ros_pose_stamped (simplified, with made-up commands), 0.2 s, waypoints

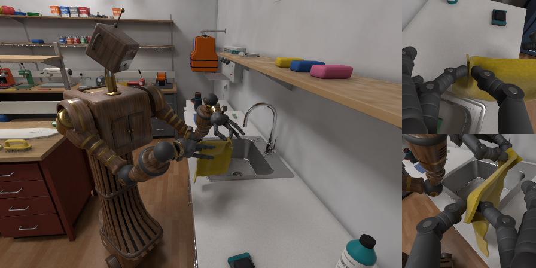R 557 87 1177, -13 95 -30, 98 8 -16, 0, tips 0 -11 146, 23 78 145, 0 7 148, -23 89 140. L 626 230 1179, 72 -36 -59, -47 -88 -4, 1, tips 0 11 145, 23 -78 145, 0 -7 146, -23 -77 145. Camera 1066 -533 1609, -56 71 -43, 78 63 2
right_pose: {position: {x: 0.5570, y: 0.0871, z: 1.1771}, orientation: {x: -0.579, y: -0.561, z: -0.351, w: 0.477}}
right_gripper: {position: 0.0003}
right_thumb: {thumb_x: 0.0000, thumb_y: -0.0105, thumb_z: 0.1462}
right_index: {index_x: 0.0230, index_y: 0.0777, index_z: 0.1453}
right_middle: {middle_x: 0.0000, middle_y: 0.0075, middle_z: 0.1479}
right_ring: {ring_x: -0.0230, ring_y: 0.0886, ring_z: 0.1403}
left_pose: {position: {x: 0.6265, y: 0.2304, z: 1.1790}, orientation: {x: 0.864, y: -0.227, z: 0.441, w: 0.090}}
left_gripper: {position: 0.0011}
left_thumb: {thumb_x: 0.0000, thumb_y: 0.0113, thumb_z: 0.1446}
left_index: {index_x: 0.0230, index_y: -0.0777, index_z: 0.1454}
left_middle: {middle_x: 0.0000, middle_y: -0.0075, middle_z: 0.1464}
left_ring: {ring_x: -0.0230, ring_y: -0.0774, ring_z: 0.1453}

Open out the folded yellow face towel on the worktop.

right_pose: {position: {x: 0.5571, y: 0.0867, z: 1.1772}, orientation: {x: -0.579, y: -0.561, z: -0.351, w: 0.477}}
right_gripper: {position: 0.0000}
right_thumb: {thumb_x: 0.0000, thumb_y: 0.0057, thumb_z: 0.1387}
right_index: {index_x: 0.0230, index_y: 0.0780, index_z: 0.1452}
right_middle: {middle_x: 0.0000, middle_y: -0.0156, middle_z: 0.1359}
right_ring: {ring_x: -0.0230, ring_y: 0.0894, ring_z: 0.1394}
left_pose: {position: {x: 0.6267, y: 0.2304, z: 1.1791}, orientation: {x: 0.864, y: -0.227, z: 0.441, w: 0.090}}
left_gripper: {position: 0.0000}
left_thumb: {thumb_x: 0.0000, thumb_y: -0.0002, thumb_z: 0.1386}
left_index: {index_x: 0.0230, index_y: -0.0776, index_z: 0.1454}
left_middle: {middle_x: 0.0000, middle_y: 0.0115, middle_z: 0.1364}
